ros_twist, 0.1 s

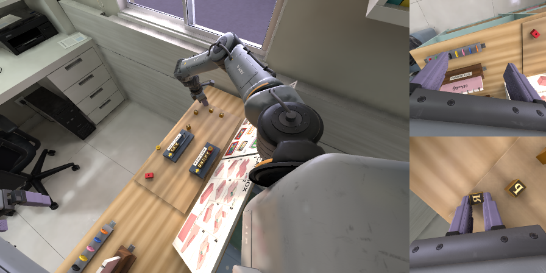R 268 -734 37, -31 -18 -93, -51 86 0, 21. L 640 -34 330, 0 -6 -100, -74 -67 4, 94. Base. Head -81 60. Camera 170 -66 796, 7 -49 -87, -99 -15 0

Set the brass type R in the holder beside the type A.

right_twist: {linear: {x: 0.001, y: 0.001, z: 0.074}, angular: {x: 0.00, y: 0.00, z: 0.00}}
right_gripper: {position: 0.000}
left_twist: {linear: {x: 0.000, y: 0.000, z: 0.000}, angular: {x: 0.00, y: 0.00, z: 0.00}}
left_gripper: {position: 0.094}
cmd_vel: {linear: {x: 0.000, y: 0.000}, angular: {z: 0.00}}
head: {pan: 0.00, tilt: 0.00}
